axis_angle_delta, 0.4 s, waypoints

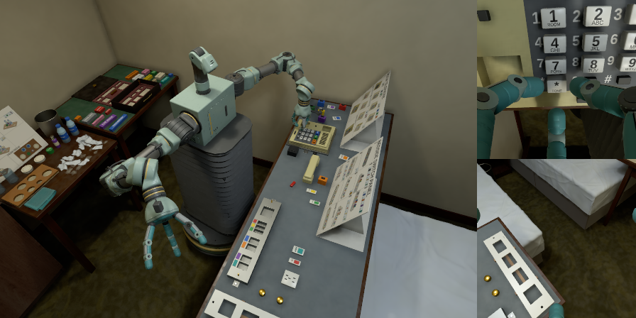R 485 -683 437, 76 -43 -49, -64 -63 -44, 142, tips 0 -82 147, 71 41 147, -71 41 147. L 367 377 62, 0 0 -100, 61 -79 0, 29, tips 0 23 146, 19 -11 146, -20 -11 146. Base. Camera 876 -893 1182, -42 56 -71, 83 56 -6

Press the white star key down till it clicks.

right position: 0.0 0.0 0.0; thumb: 0.0 0.0 0.0; middle: 0.0 0.0 0.0
left position: 0.3 0.0 0.0; gripper: 1.9; thumb: 0.0 -0.6 0.0; index: -0.5 0.3 0.0; middle: 0.5 0.3 0.0
base: 0.0 0.0 0.0
